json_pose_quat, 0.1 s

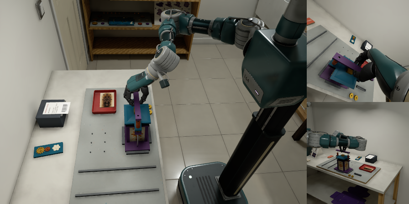R 506 -96 246, 0 0 -100, 100 -10 0, 17, tips 15 30 124, 24 62 125, 6 62 125, -10 43 56, -22 42 51. Base. Camera 609 552 916, -18 -68 -71, -98 20 6
{"arm": {"position": [0.506, -0.096, 0.246], "rotation": [0.001, -0.740, -0.673, 0.001], "gripper": 0.017, "thumb": [0.015, 0.030, 0.124], "index": [0.024, 0.062, 0.125], "middle": [0.006, 0.062, 0.125], "ring": [-0.010, 0.043, 0.056], "little": [-0.022, 0.042, 0.051]}, "base": [0.000, 0.000, 0.000]}

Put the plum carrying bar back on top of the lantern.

{"arm": {"position": [0.505, -0.095, 0.241], "rotation": [0.008, -0.743, -0.670, 0.000], "gripper": 0.002, "thumb": [0.016, 0.046, 0.119], "index": [0.023, 0.054, 0.122], "middle": [0.005, 0.054, 0.121]}}
